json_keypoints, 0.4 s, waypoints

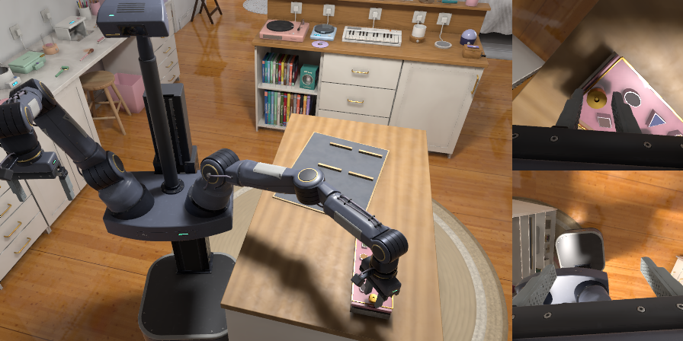R 397 -203 1284, 0 0 -100, 0 -100 0, 110. L 501 646 958, 0 0 -100, -91 -41 0, 36. Base. Camera 1145 317 1983, -76 1 -65, 2 100 -1
{"right": {"points": [397.0, -202.7, 1404.1, 396.9, -137.8, 1284.1, 396.7, -267.8, 1284.2]}, "left": {"points": [500.7, 646.2, 1078.0, 475.0, 634.2, 958.0, 526.4, 657.4, 957.9]}, "base": [0.0, 0.0, 0.000]}

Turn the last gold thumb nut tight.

{"right": {"points": [396.7, -202.9, 1404.2, 396.7, -137.8, 1284.2, 396.6, -267.8, 1284.1]}, "left": {"points": [499.6, 643.4, 1119.4, 462.3, 627.1, 999.6, 535.6, 660.1, 999.3]}, "base": [0.1, 0.0, 0.000]}
